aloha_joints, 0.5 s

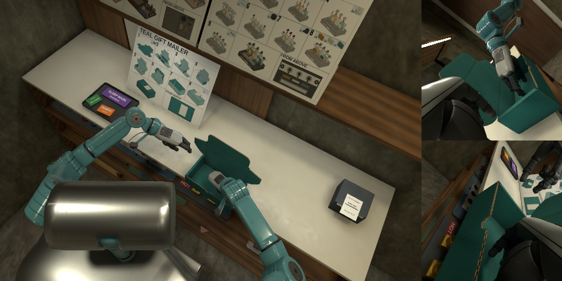R joints 50 22 -67 96 39 -56 -9, 482 -3 818, 23 -8 -97, 35 94 0, 29, tips 15 16 124, 15 77 125, 6 43 74. L joints 31 38 -21 97 88 -65 -63, 499 181 904, 23 -30 -92, -19 92 -35, 27, tips 15 -18 124, 16 -76 126, 6 -44 74. Torso joints 313. Base. Camera 17 -193 1945, 47 25 -85, 53 -84 5
[0.533, 0.668, -0.363, 1.685, 1.538, -1.141, -1.097, 0.28, 0.015, -0.018, 0.124, 0.016, -0.076, 0.126, 0.006, -0.044, 0.074, 0.870, 0.381, -1.168, 1.667, 0.680, -0.981, -0.160, 0.30, 0.015, 0.016, 0.124, 0.015, 0.077, 0.125, 0.006, 0.043, 0.074, 0.313, 0.000, 0.000, 0.000]

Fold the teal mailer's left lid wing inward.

[0.432, 0.582, -0.187, 1.535, 1.719, -1.002, -1.272, 0.28, 0.015, -0.018, 0.124, 0.016, -0.075, 0.125, 0.007, -0.044, 0.074, 0.855, 0.391, -1.172, 1.644, 0.684, -0.948, -0.180, 0.41, 0.016, 0.006, 0.125, 0.015, 0.077, 0.126, 0.006, 0.043, 0.074, 0.312, 0.000, 0.000, 0.000]
